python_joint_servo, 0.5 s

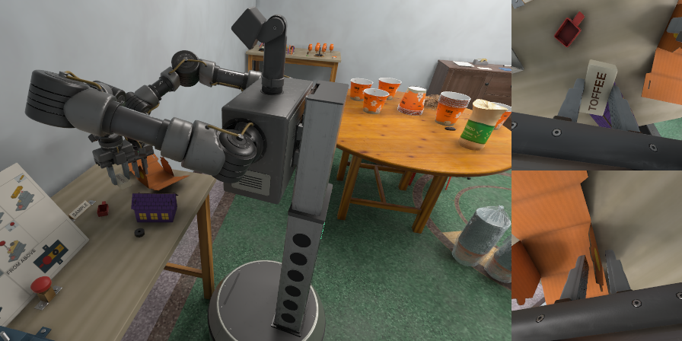R joints 105 -14 -125 70 -58 26 19, 552 44 59, 0 0 -100, 39 92 0, 25. L joints 114 25 -116 108 -69 16 -31, 506 193 137, 0 0 -100, -38 -92 0, 33. Torso joints 675. Base. Camera -178 820 712, 26 -80 -54, -94 -33 4
right.servo_j([1.828, -0.240, -2.179, 1.216, -1.007, 0.459, 0.339])
right.gripper.move(0.025)
left.servo_j([1.991, 0.441, -2.023, 1.893, -1.198, 0.275, -0.545])
left.gripper.move(0.033)
torso.move(0.675)
base.move(0.000, 0.000, 0.000)

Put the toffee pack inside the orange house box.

right.servo_j([1.939, -0.198, -2.114, 1.280, -1.065, 0.520, 0.340])
right.gripper.move(0.030)
left.servo_j([1.991, 0.440, -2.023, 1.892, -1.199, 0.276, -0.545])
left.gripper.move(0.031)
